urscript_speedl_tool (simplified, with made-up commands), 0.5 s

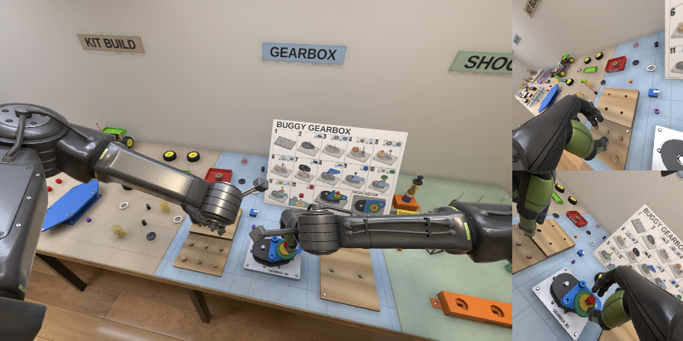R 84 518 320, 0 100 -1, -6 1 100, 26, tips 15 26 124, 23 68 125, 6 68 125, -10 40 66, -22 39 59. L -105 497 353, 2 100 -1, 58 -2 -82, 27, tips 15 -26 124, 24 -68 125, 6 -68 125, -10 -40 66, -22 -39 59. Base. Camera 624, 0 65 76, 100 0 0

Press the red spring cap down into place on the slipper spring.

right: speedl(in_tool([-0.016, -0.037, 0.002, 0.01, 0.00, 0.02]), a=5)
right: rq_move(185)
right: set_thumb([0.000, 0.000, 0.000])
right: set_index([0.000, 0.000, 0.000])
right: set_middle([0.000, 0.000, 0.000])
right: set_ring([0.000, 0.000, 0.000])
right: set_little([0.000, 0.000, 0.000])
left: speedl(in_tool([0.000, 0.001, 0.000, 0.00, 0.00, 0.00]), a=5)
left: rq_move(184)
left: set_thumb([0.000, 0.000, 0.000])
left: set_index([0.000, 0.000, 0.000])
left: set_middle([0.000, 0.000, 0.000])
left: set_ring([0.000, 0.000, 0.000])
left: set_little([0.000, 0.000, 0.000])
set_base([0.000, 0.000, 0.000])
